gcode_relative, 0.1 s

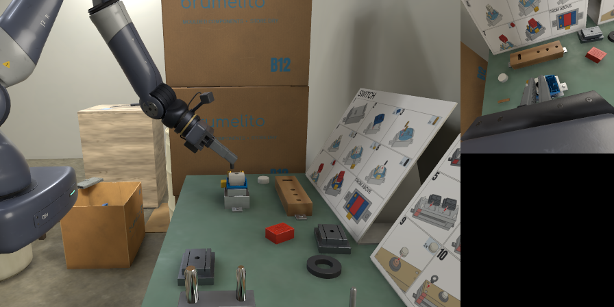R 531 183 112, 77 -5 -63, -3 -100 5, 8. Base. Camera 495 -627 329, 4 97 -25, 100 -4 -1

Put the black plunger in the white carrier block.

G91 G1 X4.2 Y-1.5 Z-4.2 A0.0 B0.0 C0.0 S0.0
